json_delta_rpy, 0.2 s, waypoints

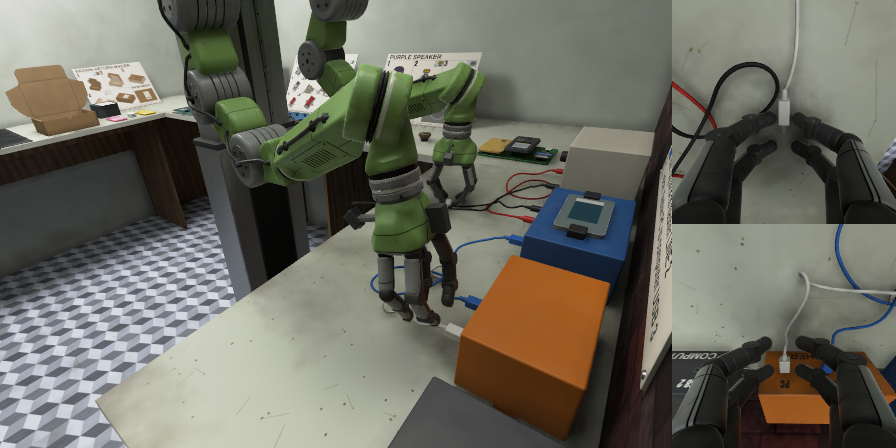R 578 -286 922, 30 -1 -95, -1 100 -2, 25, tips 18 -20 146, 18 21 146, -18 21 146, -18 -20 146. L 429 145 864, 0 0 -100, -98 -20 0, 16, tips 19 16 146, 18 -16 146, -18 -15 146, -18 16 146. Base. Camera 726 -621 1244, -57 66 -48, 78 63 -7

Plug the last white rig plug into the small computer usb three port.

{"right": {"position": {"x": -2.1, "y": 0.1, "z": 2.8}, "rotation": {"roll": 0.0, "pitch": 0.3, "yaw": 0.0}, "grip": 0.19, "thumb": {"thumb_x": 0.0, "thumb_y": -0.5, "thumb_z": 0.0}, "index": {"index_x": 0.0, "index_y": -0.6, "index_z": 0.1}, "middle": {"middle_x": 0.0, "middle_y": 0.2, "middle_z": 0.0}, "ring": {"ring_x": 0.0, "ring_y": 0.1, "ring_z": -0.2}}, "left": {"position": {"x": 1.4, "y": -0.5, "z": -1.5}, "rotation": {"roll": -0.1, "pitch": 0.2, "yaw": 0.0}, "grip": 0.07, "thumb": {"thumb_x": 0.0, "thumb_y": -4.9, "thumb_z": 0.0}, "index": {"index_x": 0.0, "index_y": 4.0, "index_z": 0.0}, "middle": {"middle_x": 0.0, "middle_y": 4.0, "middle_z": 0.0}, "ring": {"ring_x": 0.0, "ring_y": -3.9, "ring_z": 0.0}}, "base": {"forward": 0.1, "left": 0.0, "turn_left": 0.0}}
